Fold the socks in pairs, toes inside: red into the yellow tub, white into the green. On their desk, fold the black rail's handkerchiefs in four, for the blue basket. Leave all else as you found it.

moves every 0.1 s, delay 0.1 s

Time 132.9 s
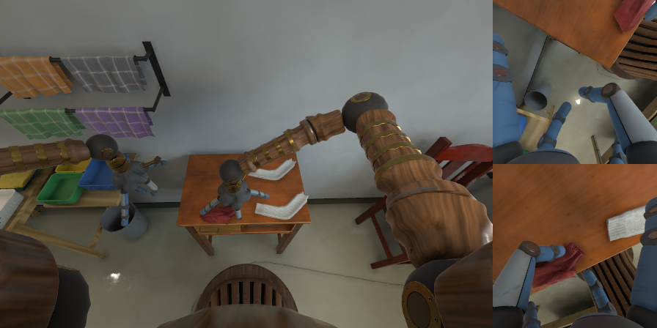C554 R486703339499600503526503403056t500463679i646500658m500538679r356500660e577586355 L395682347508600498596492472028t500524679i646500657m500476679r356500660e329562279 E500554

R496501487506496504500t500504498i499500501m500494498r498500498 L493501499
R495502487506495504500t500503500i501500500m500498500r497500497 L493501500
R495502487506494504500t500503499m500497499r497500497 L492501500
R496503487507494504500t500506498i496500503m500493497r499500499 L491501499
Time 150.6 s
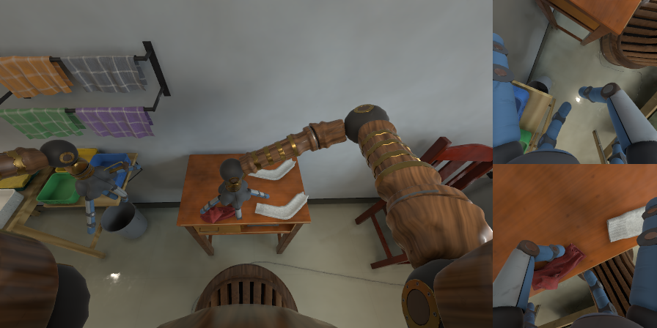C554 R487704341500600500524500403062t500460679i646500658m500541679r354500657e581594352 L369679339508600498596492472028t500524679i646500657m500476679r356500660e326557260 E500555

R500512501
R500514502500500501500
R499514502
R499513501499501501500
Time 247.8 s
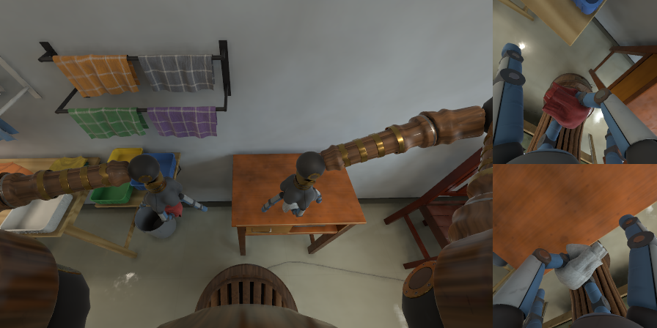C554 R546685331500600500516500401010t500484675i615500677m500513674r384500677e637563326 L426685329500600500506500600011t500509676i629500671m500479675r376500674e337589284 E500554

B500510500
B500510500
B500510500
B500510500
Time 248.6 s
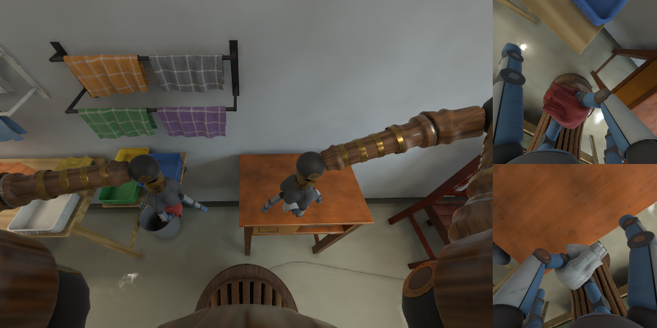C554 R546685331500600500516500401010t500484675i615500677m500513674r384500677e637563326 L426685329500600500506500600011t500509676i629500671m500479675r376500674e337589284 E500554

B500510500
B500509500
B499510500
B499510500
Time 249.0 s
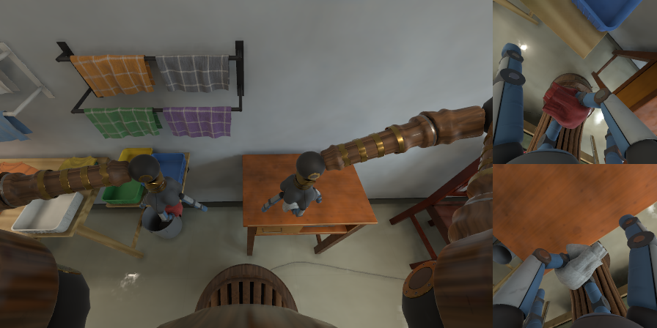C554 R547685332501600500516500401010t500484675i615500677m500513674r384500677e638564327 L427685330500600500506500600011t500509676i629500671m500479675r376500674e338589285 E500555

B498509500
B498508500
B498507500
B498505499
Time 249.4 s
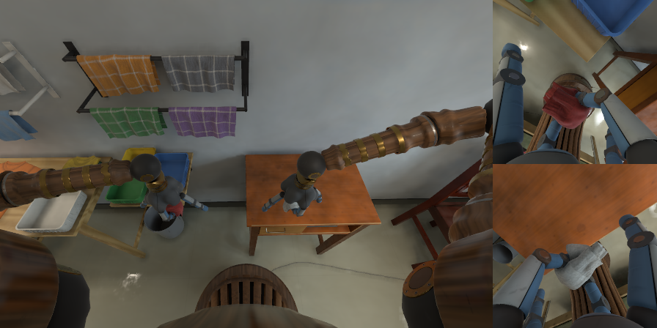C554 R548685333501600500516500401010t500484675i615500677m500513674r384500677e639564327 L428685330500600500506500600011t500509676i629500671m500479675r376500674e339589287 E500554

B498503498
B499502498
hold
hold
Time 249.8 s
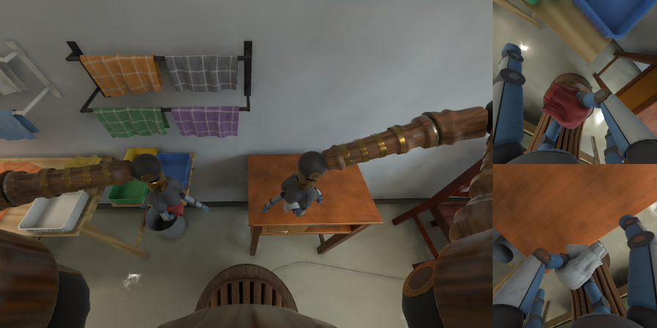C554 R548685333501600500516500401010t500484675i615500677m500513674r384500677e640564327 L428685331500600500506500600011t500509676i629500671m500479675r376500674e339589288 E500555

B499499500
B499501500
B500503500
B500505499
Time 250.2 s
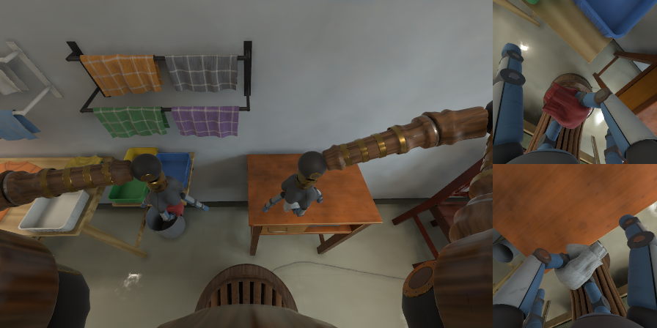C554 R548685333500600500516500401010t500484675i615500677m500513674r384500677e639564327 L428685331500600500506500600011t500509676i629500671m500479675r376500674e339590288 E500554

B500507499
B500507500
B500507500
B500508500
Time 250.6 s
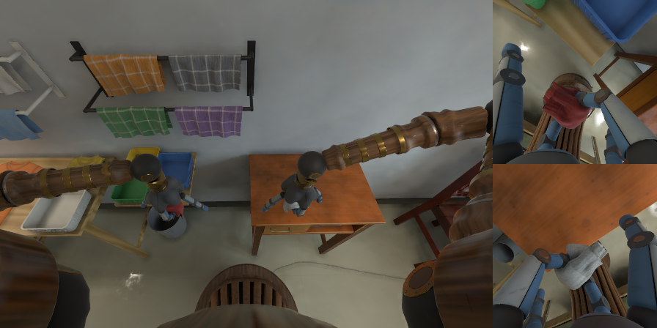C554 R548685332501600500516500401010t500484675i615500677m500513674r384500677e640564326 L428685330500600500506500600011t500509676i629500671m500479675r376500674e339589287 E500554

B501509499
B501509500
B502509501
B502510502
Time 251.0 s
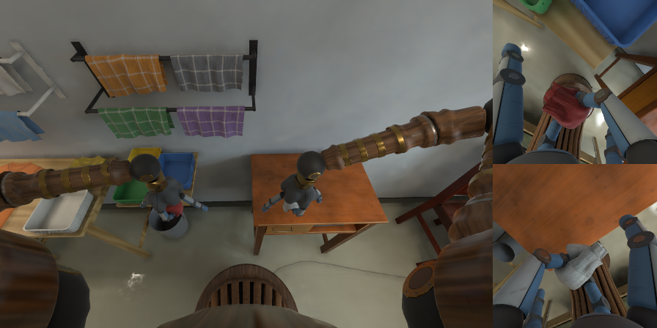C554 R547685332500600500516500401010t500484675i615500677m500513674r384500677e637563325 L427685330500600499506501600011t500509676i629500671m500479675r376500674e337589285 E500554

B502511502
B501512501
B501511501
B501509501
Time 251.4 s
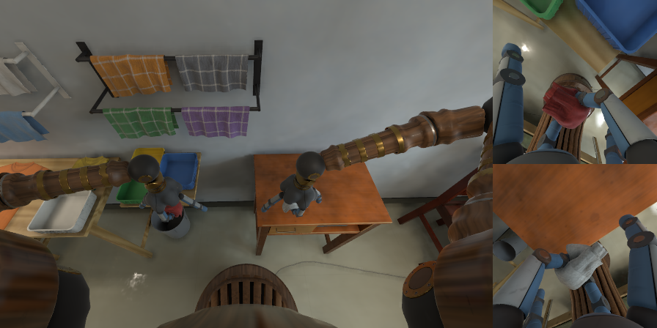C554 R546685331500600500516500401010t500484675i615500677m500513674r384500677e637564326 L426685329500600500505500600011t500509676i629500671m500479675r376500674e337589284 E500554

B500507501
B500506500
B500505500
B500503500
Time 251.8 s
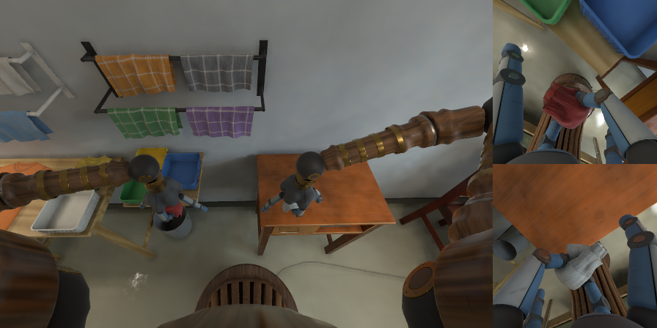C554 R546685331501600500516500401010t500484675i615500677m500513674r384500677e637564326 L426685329500600500506500600011t500509676i629500671m500479675r376500674e337589284 E500554

B500502500
hold
hold
B500502500
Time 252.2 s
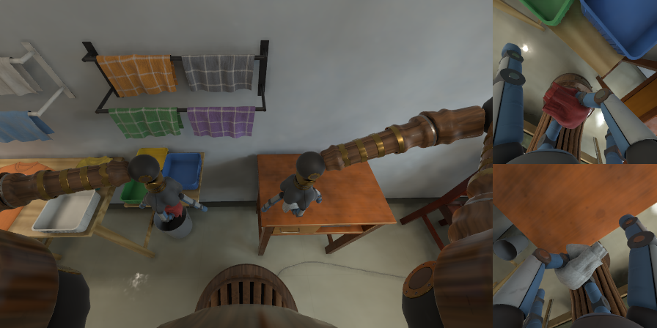C554 R546685331501600500516500401010t500484675i615500677m500513674r384500677e637563326 L426685329500600500506500600011t500509676i629500671m500479675r376500674e336589284 E500554

B500504500
B500505500
B500506500
B500507500
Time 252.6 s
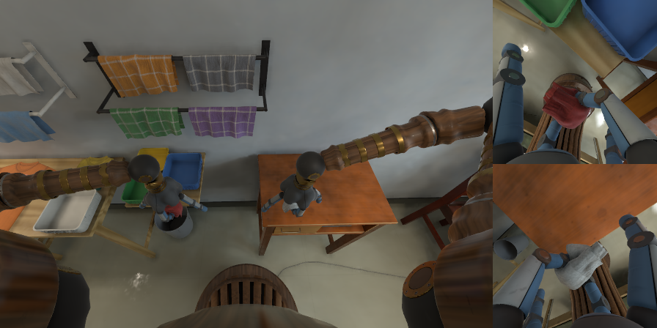C554 R546685331500600500516500401010t500484675i615500677m500513674r384500677e637563326 L426685329500600500506500600011t500509676i629500671m500479675r376500674e337589284 E500554

B500508500
B500508500
B500509500
B500510500
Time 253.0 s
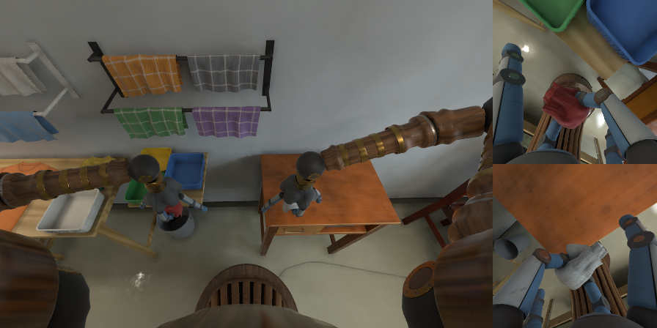C554 R546685331500600500516500401010t500484675i615500677m500513674r384500677e637563326 L426685329500600500506500600011t500509676i629500671m500479675r376500674e337589284 E500554

B500510500
B500510500
B500511500
B500511500
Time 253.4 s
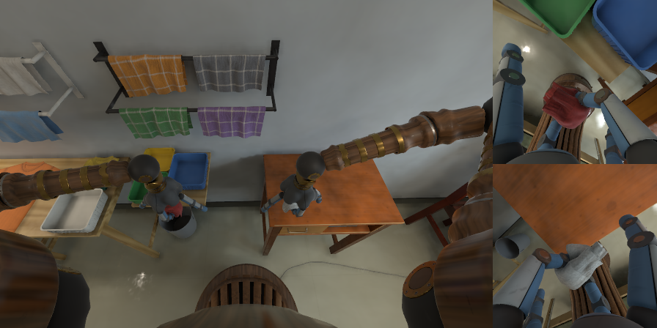C554 R546685331500600500516500401010t500484675i615500677m500513674r384500677e637563326 L426685329500600500506500600011t500509676i629500671m500479675r376500674e337589284 E500554

B500510500
B500509500
B500509500
B500508500
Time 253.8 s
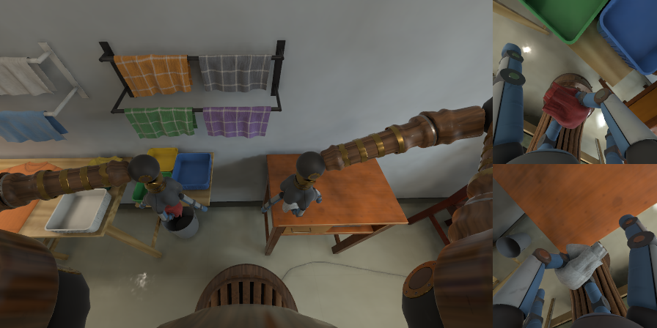C554 R546685331501600500516500401010t500484675i615500677m500513674r384500677e637563326 L426685329500600500506500600011t500509676i629500671m500479675r376500674e337589284 E500554

B500507500
B500506500
B500505500
B500504500
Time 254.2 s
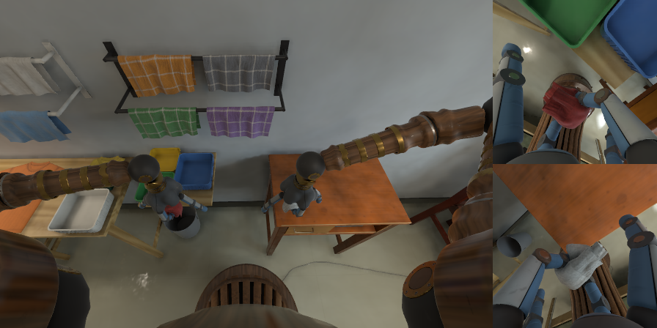C554 R546685331501600500516500401010t500484675i615500677m500513674r384500677e637563326 L426685329500600500506500600011t500509676i629500671m500479675r376500674e337589284 E500554

hold
hold
B500501500
B500502500
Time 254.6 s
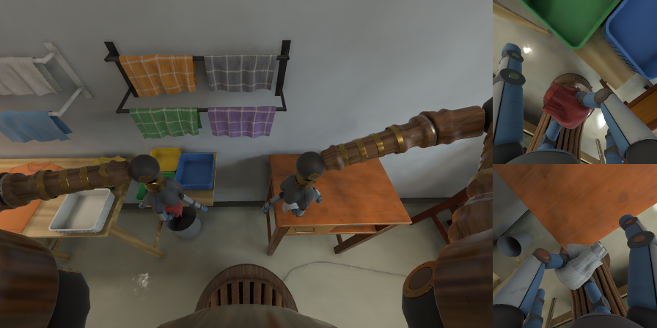C554 R546685331501600500516500401010t500484675i615500677m500513674r384500677e637563326 L426685329500600500506500600011t500509676i629500671m500479675r376500674e336589284 E500554

B500503500
B500504500
B500506500
B500507500
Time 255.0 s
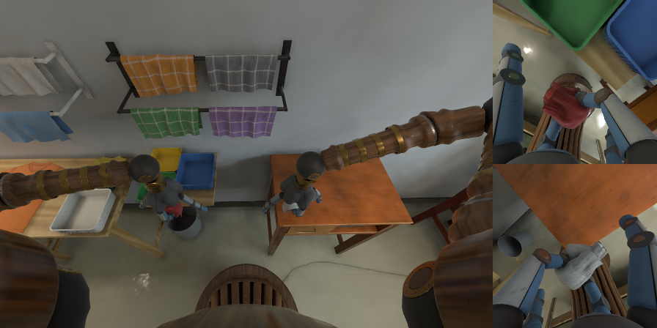C554 R546685331500600500516500401010t500484675i615500677m500513674r384500677e637563326 L426685329500600500506500600011t500509676i629500671m500479675r376500674e336589284 E500554

B500508500
B500509500
B500510500
B500510500
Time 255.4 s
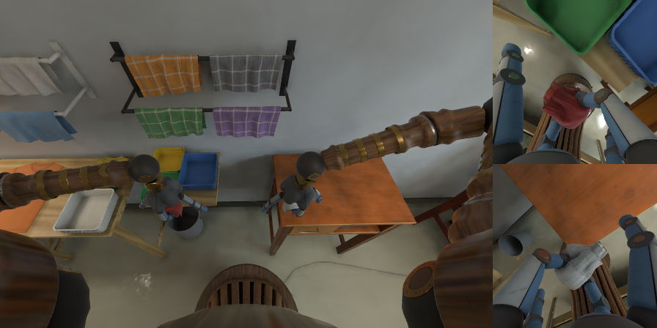C554 R546685331500600500516500401010t500484675i615500677m500513674r384500677e637563326 L426685329500600500506500600011t500509676i629500671m500479675r376500674e337589284 E500554

B500510500
B500510500
B500510500
B500510500
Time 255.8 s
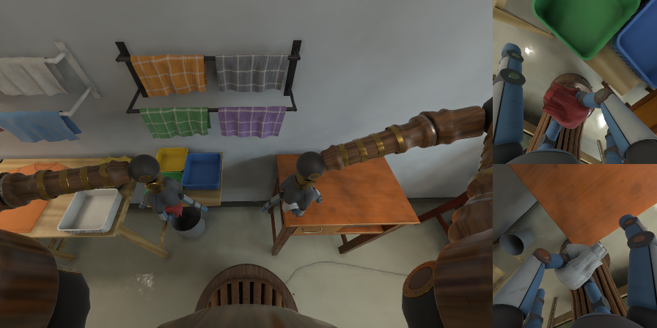C554 R546685331500600500516500401010t500484675i615500677m500513674r384500677e637563326 L426685329500600500506500600011t500509676i629500671m500479675r376500674e337589284 E500554

B500509500
B500508500
B500508500
B500507500
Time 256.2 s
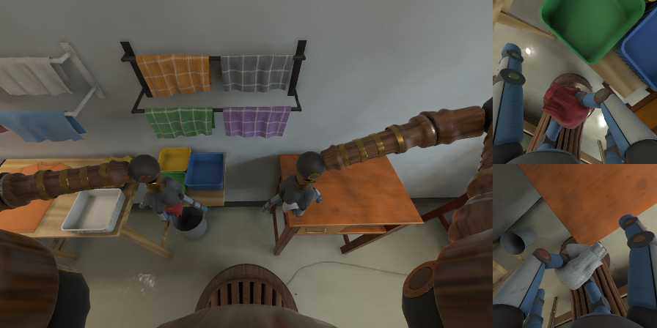C554 R546685331501600500516500401010t500484675i615500677m500513674r384500677e637563326 L426685329500600500506500600011t500509676i629500671m500479675r376500674e337589284 E500554

B500505500
B500503500
hold
B500501500
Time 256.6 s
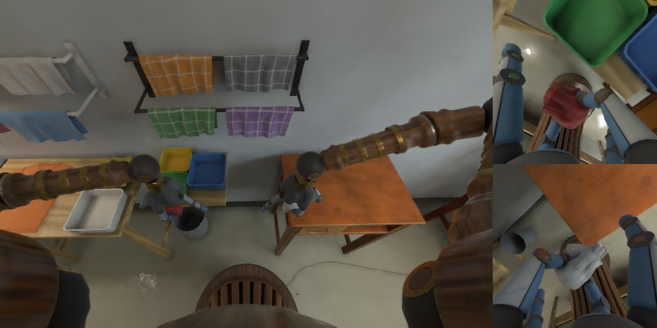C554 R546685331501600500516500401010t500484675i615500677m500513674r384500677e637563326 L426685329500600500506500600011t500509676i629500671m500479675r376500674e337589284 E500554

hold
B500502500
B500503500
B500504500
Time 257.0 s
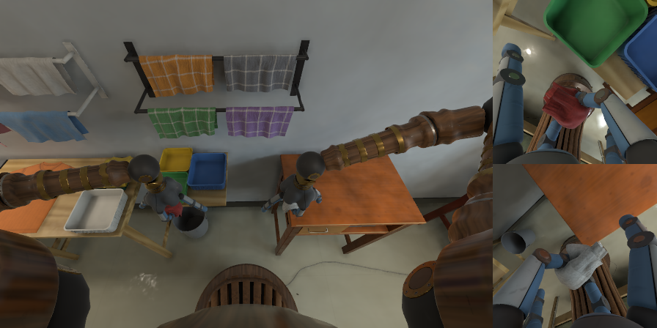C554 R546685331500600500516500401010t500484675i615500677m500513674r384500677e636563326 L426685329500600500506500600011t500509676i629500671m500479675r376500674e336589284 E500554

B500505500
B500506500
B500507500
B500507500
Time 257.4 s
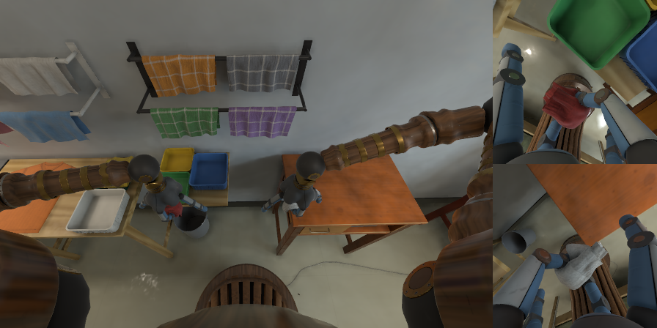C554 R546685331500600500516500401010t500484675i615500677m500513674r384500677e637563326 L426685329500600500506500600011t500509676i629500671m500479675r376500674e337589284 E500554

B500508500
B500509500
B500510500
B500510500
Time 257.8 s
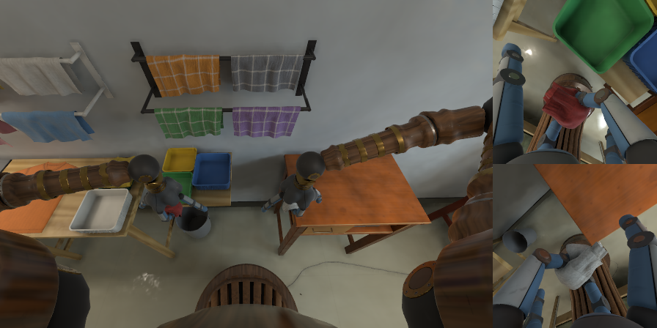C554 R546685331500600500516500401010t500484675i615500677m500513674r384500677e637563326 L426685329500600500506500600011t500509676i629500671m500479675r376500674e337589284 E500554

B500510500
B500510500
B500510500
B500511500
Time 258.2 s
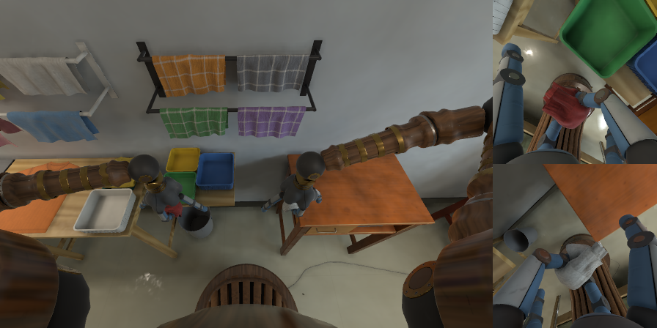C554 R546685331500600500516500401010t500484675i615500677m500513674r384500677e637563326 L426685329500600500506500600011t500509676i629500671m500479675r376500674e337589284 E500554

B500511500
B500510500
B500509500
B500509500
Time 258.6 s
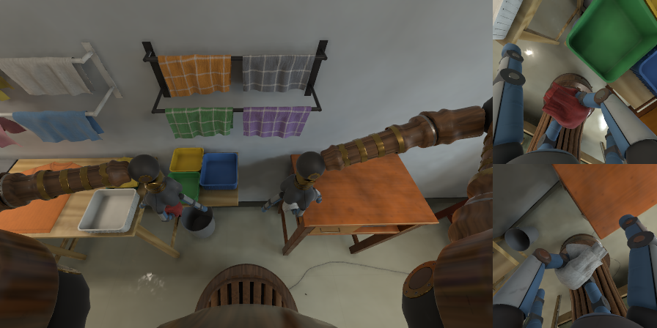C554 R546685331501600500516500401010t500484675i615500677m500513674r384500677e637563326 L426685329500600500506500600011t500509676i629500671m500479675r376500674e337589284 E500554

B500509500
B500509500
B500508500
B500507500
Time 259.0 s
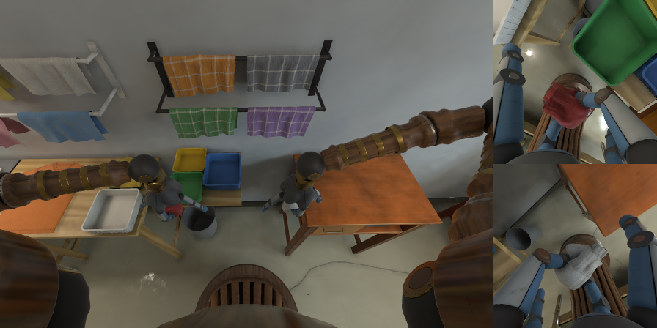C554 R546685331500600500516500401010t500484675i615500677m500513674r384500677e637563326 L426685329500600500506500600011t500509676i629500671m500479675r376500674e337589284 E500554

B500506500
B500505500
B500503500
B500502500
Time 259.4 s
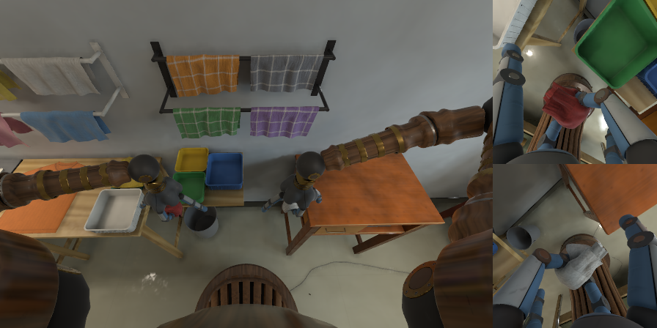C554 R546685331501600500516500401010t500484675i615500677m500513674r384500677e637563326 L426685329500600500506500600011t500509676i629500671m500479675r376500674e337589284 E500554

B500502500
hold
B500501500
B500503500
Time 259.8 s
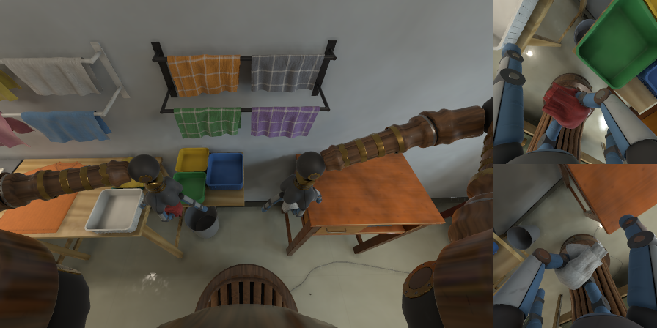C554 R546685331501600500516500401010t500484675i615500677m500513674r384500677e637563326 L426685329500600500506500600011t500509676i629500671m500479675r376500674e336589284 E500554

B500506500
B500507500
B500508500
B500510501
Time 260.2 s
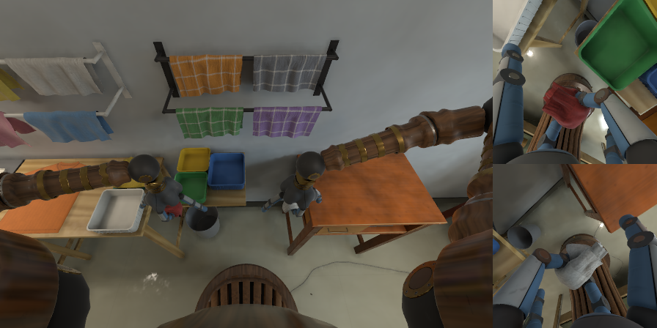C554 R546685331500600500516500401010t500484675i615500677m500513674r384500677e637563326 L426685329500600500506500600011t500509676i629500671m500479675r376500674e337589284 E500554

B500510500
B500509500
B500508500
B500506500
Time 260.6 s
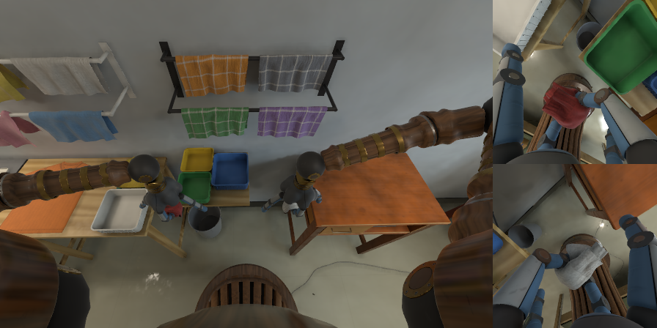C554 R546685331501600500516500401010t500484675i615500677m500513674r384500677e637563326 L426685329500600500506500600011t500509676i629500671m500479675r376500674e337589284 E500554

B500504500
hold
hold
L501499500
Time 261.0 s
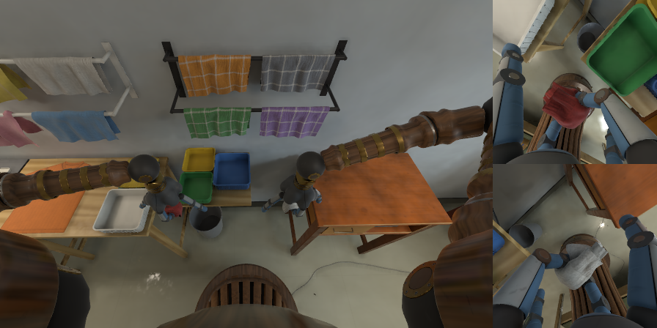C554 R546685331501600500516500401010t500484675i615500677m500513674r384500677e637563326 L426685329500600500506500600011t500509676i629500671m500479675r376500674e337589284 E500554

L502501507501500499500
L503503514503500498500
L503503518504499498500
L503503519504499498500
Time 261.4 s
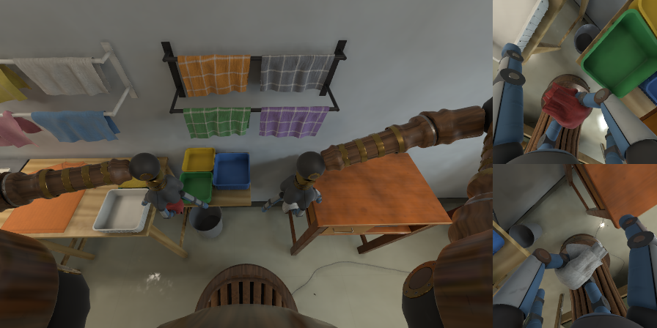C554 R546685331500600500516500401010t500484675i615500677m500513674r384500677e636563326 L427686334502600502505498600011t500509676i629500671m500479675r376500674e337590285 E500554

L503504520504500497500
L503504522504500497500
L504503523504499497500
L504503523505499497500
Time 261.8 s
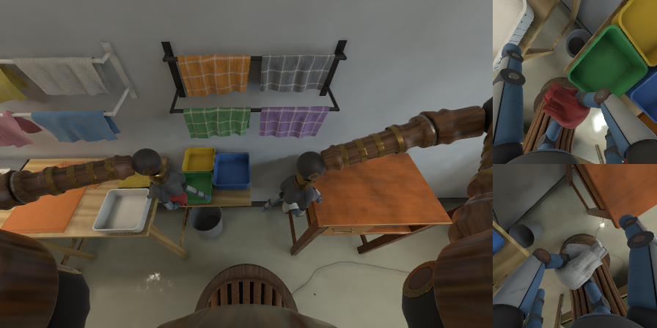C554 R546685331500600500516500401010t500484675i615500677m500513674r384500677e636563326 L428688344506600507504493600011t500509676i629500671m500479675r376500674e338592286 E500555

L504504523505499497500
L504504525505500497500
L504504526505500497500
L505503526505499496500
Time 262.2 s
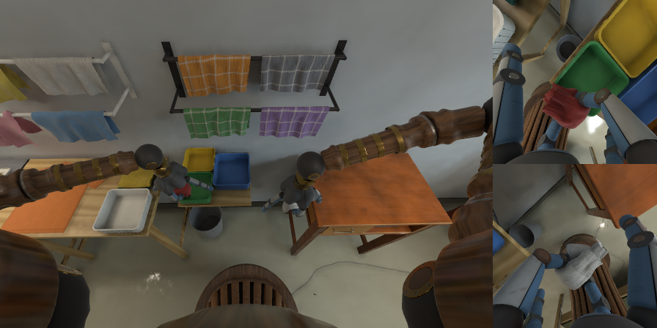C554 R546685331500600500516500401010t500484675i615500677m500513674r384500677e637563326 L430690355510599514503486599011t500509676i629500671m500479675r376500674e339595288 E500555

L504503526504499497500
L504503527503500498500
L505503528503500498500
L505502528503500498500
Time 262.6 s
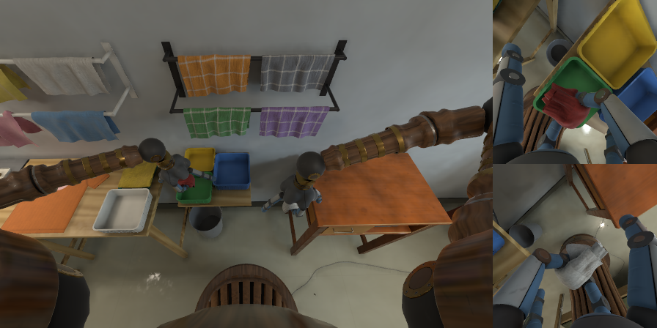C554 R546685331501600500516500401010t500484675i615500677m500513674r384500677e637563326 L432692367514597518502481598011t500509676i629500671m500479675r376500674e342598291 E500555

L504502528502500498500
L504502528502500498500
L504502527502500498500
L505502527502500498500
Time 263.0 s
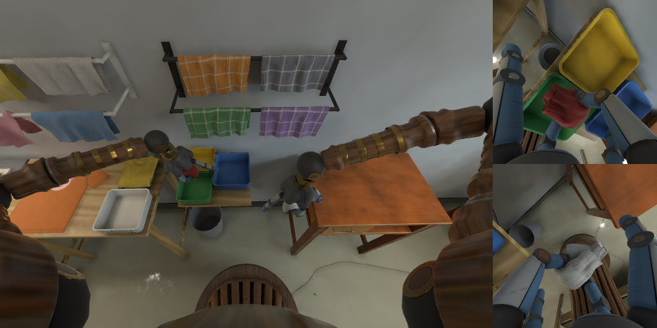C555 R546685331500600500516500401010t500484675i615500677m500513674r384500677e636563326 L434693380517596520501479598011t500509676i629500671m500479675r376500674e346600297 E500554

L505502526502500498500
L504502525502500499500
L505502525502500499500
L505503525
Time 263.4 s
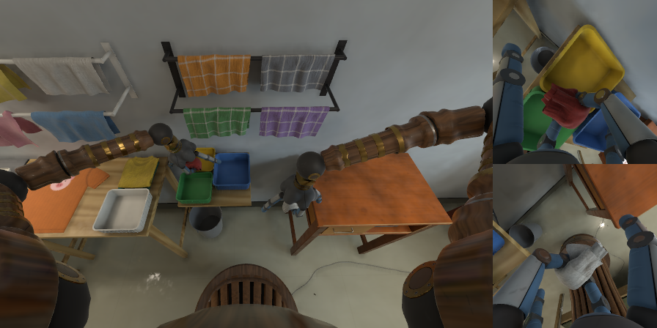C555 R546685331500600500516500401010t500484675i615500677m500513674r384500677e636563326 L436694392520596522501477597011t500509676i629500671m500479675r376500674e350602303 E500554

L505504524501500499500t500497498
L505504523
L504507515
L503511506t500497499
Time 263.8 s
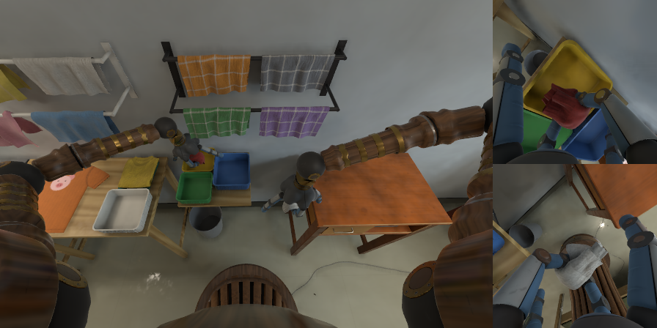C555 R546685331500600500516500401010t500484675i615500677m500513674r384500677e636563325 L439697403521595522501477597010t500509676i629500671m500479675r376500674e356603310 E500555

L501517501
L501519500
L501512499
hold
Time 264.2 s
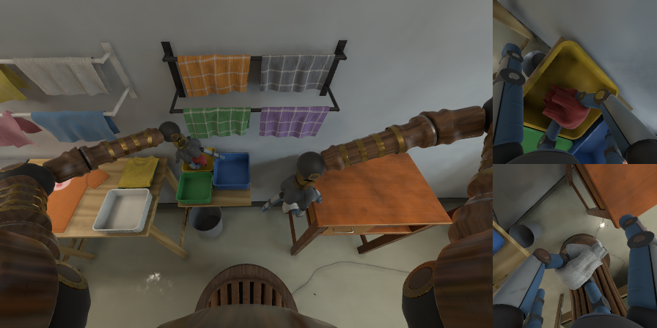C555 R546685331500600500516500401010t500484675i615500677m500513674r384500677e636563325 L439704404521595523501477597010t500509676i629500671m500479675r376500674e359607312 E500555

hold
Lm500504499
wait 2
L501499499m500503499
L502498498t500498499m500502499
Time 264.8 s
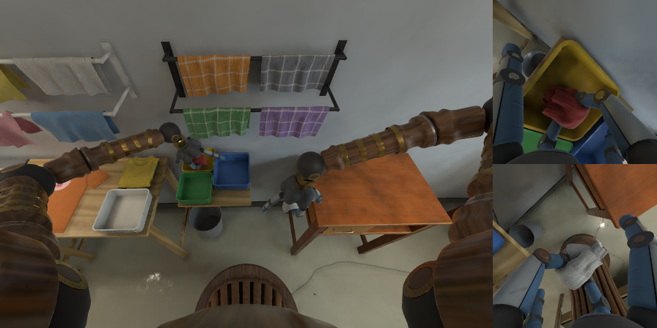C555 R546685331500600500516500401010t500484675i615500677m500513674r384500677e636563325 L439704404521595523501476597010t500509676i629500671m500479676r376500674e359607311 E500554

Lt500499500m500501500r494500496
L500498498i502500499r493500495
Lt500499500i503500498m501500500r492500495
Lt500499500i504500497r491500494
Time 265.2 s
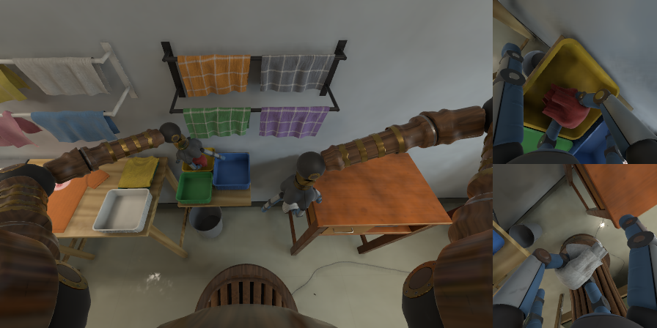C555 R546685331500600500516500401010t500484675i615500677m500513674r384500677e636563325 L439704403521595523501476597012t500509677i630500671m500478677r375500674e359607311 E500554

Lt500500501i506500496m500499500r490500493
Lt500501501i507500495m500499501r492500494
Li508500494m500499501r492500494
Li507500494r492500494
